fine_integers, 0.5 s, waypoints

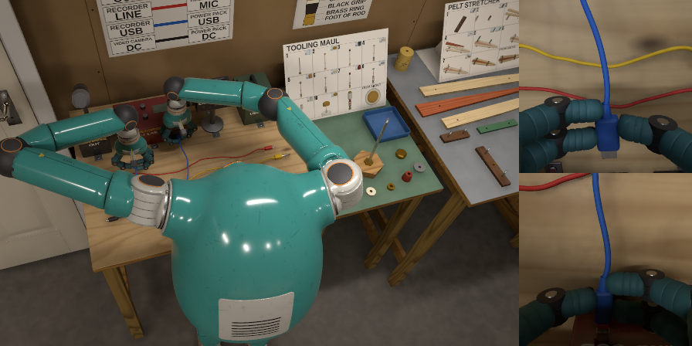R 446 168 38, -3 2 -100, -29 96 3, 7, tips 0 -14 129, 12 9 130, -12 10 131. L 324 303 65, 1 1 -100, -10 100 1, 10, tips 0 16 129, 12 -10 130, -12 -12 130. Base. Camera -567 133 1300, 56 -14 -82, -13 -99 8
44562,16849,3765,4517,-30834,-357,680,0,-1441,12915,1151,858,13025,-1151,1040,13055,32417,30330,6463,-1553,31314,103,1012,0,1632,12898,1152,-956,12996,-1152,-1223,13033,0,0,0

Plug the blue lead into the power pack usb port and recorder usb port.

45463,17007,3739,4537,-30836,-429,0,0,-1020,12728,1152,550,12894,-1152,611,12881,32414,30320,6468,-1553,31315,101,0,0,1169,12671,1151,-566,12803,-1152,-749,12825,2,2,0
